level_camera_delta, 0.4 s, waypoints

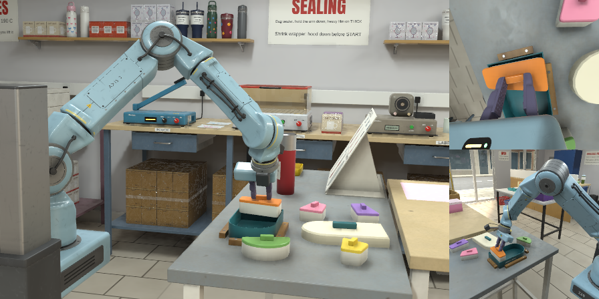R 116 323 1415, 11 90 43, 97 0 -25, 29. Camera 410, 0 15 99, 100 -2 0

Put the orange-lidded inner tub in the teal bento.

R501527502501498500471
